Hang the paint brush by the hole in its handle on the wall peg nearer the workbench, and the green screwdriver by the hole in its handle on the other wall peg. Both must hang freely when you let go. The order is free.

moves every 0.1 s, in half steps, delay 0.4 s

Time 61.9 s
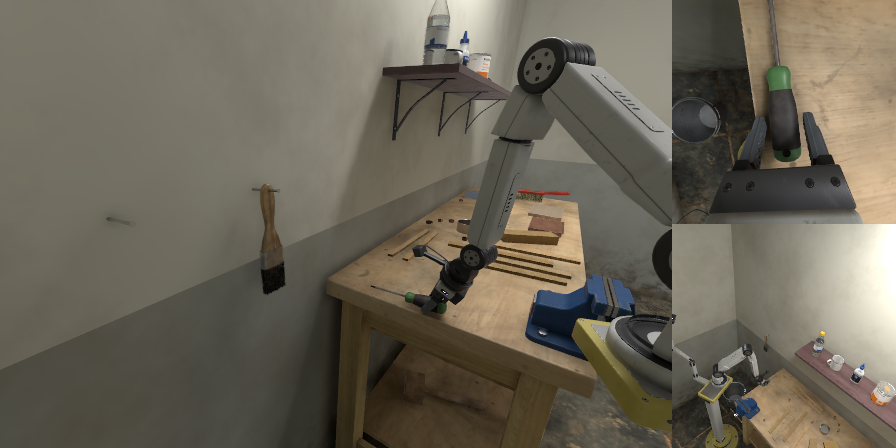C518 R561605419470586541555480581042

R499492498
R499478498
R500464500
R500452500
R500450500
R500454500
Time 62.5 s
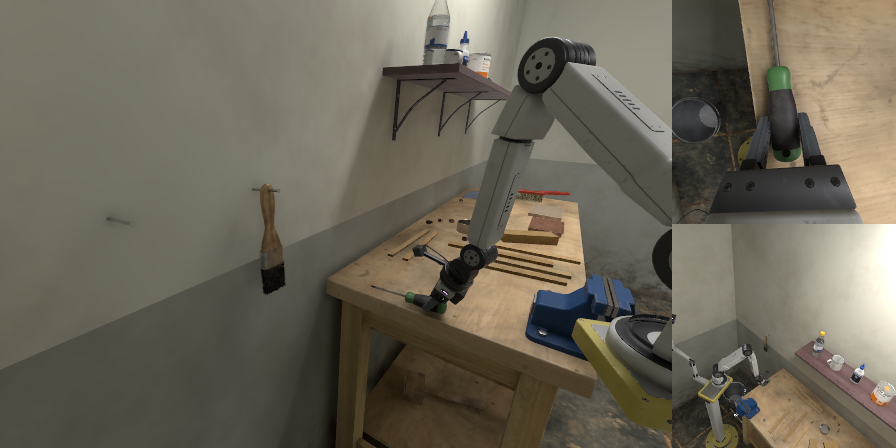C518 R561604419470586541555480581031

R500468500
R499484503
hold
hold
R500500500
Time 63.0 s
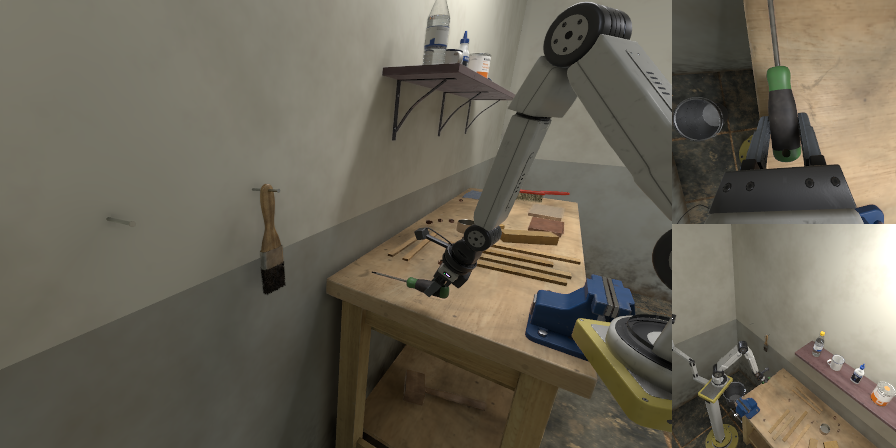C518 R561593419470586541555480581031

R499498498500498500500
R495486494503490496500
R488474490507478492500
R477468482509466486500
R467464476510460484500
R460464471510456484500
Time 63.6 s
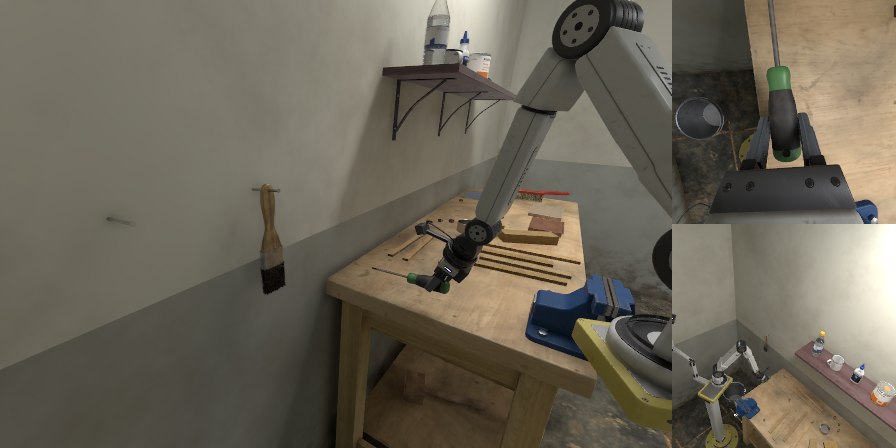C518 R561591419470586541555480582031

R456464467512454485500
R453466466514452484500
R450466465516452483500
R449468463516454483500
R448468461517454485500
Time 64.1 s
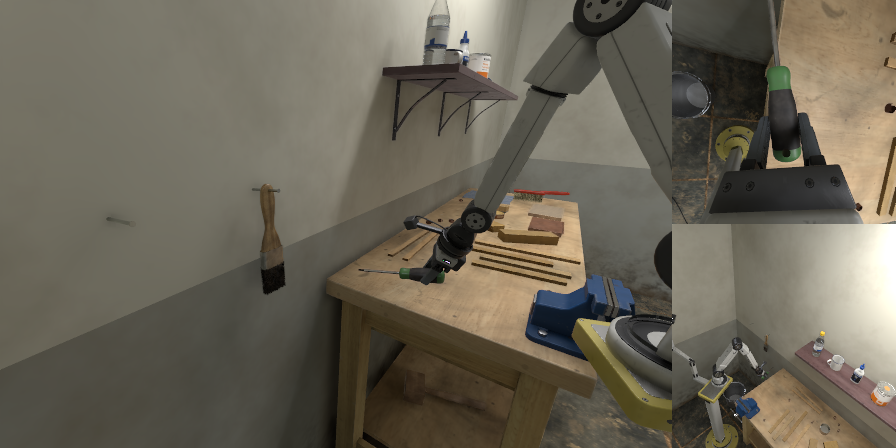C518 R555583414468587538525469592031

R446468460518454486500
R446470460518452486500
R446470460518454486500
R445470459519454485500
R442470458520454487500
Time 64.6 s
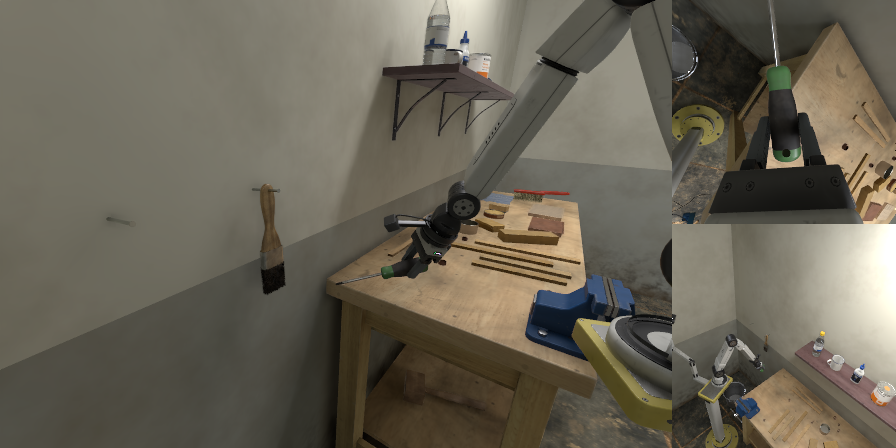C518 R542574405466587536479456587031

R442468458522454486500
R442468458523456488500
R441468456523456488500
R440468454523454488500
R438466453523454488500
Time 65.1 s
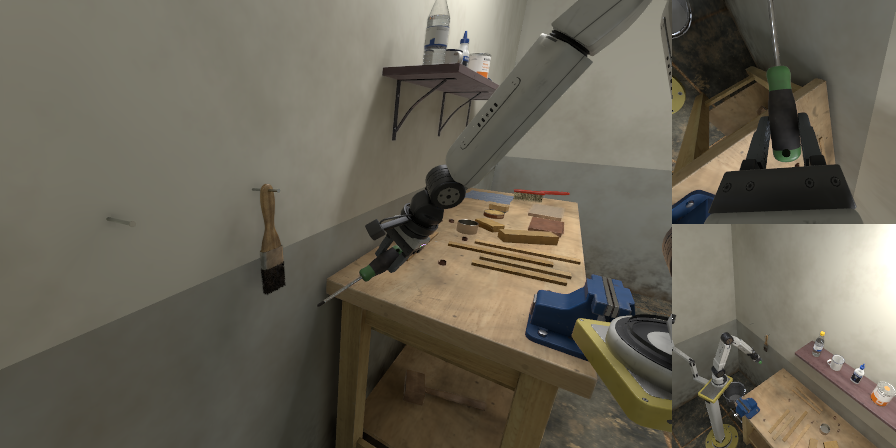C518 R527566394462586535440449561031

R437466452524456490500
R437464452524456490500
R434464451527456491500
R433464449528458490500
R432464447528458490500
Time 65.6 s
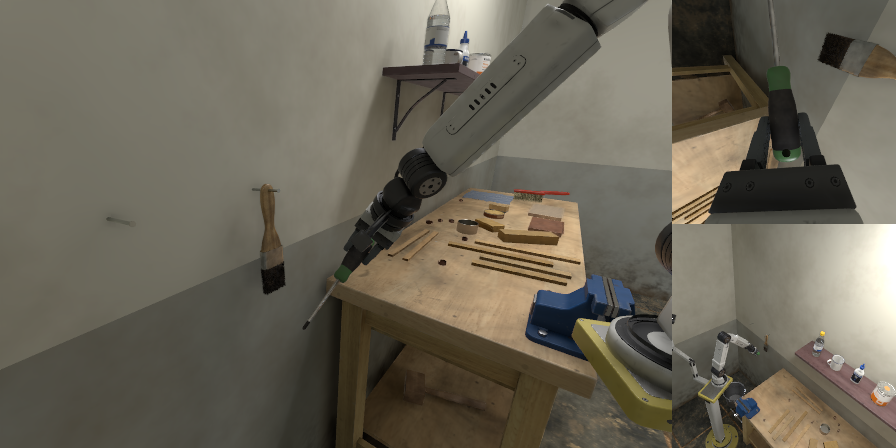C518 R511557383458583537416449519031

R430462446529458492500
R428460443531460491500
R425460442531460491500
R425458442532462492500
R427460441533464494500
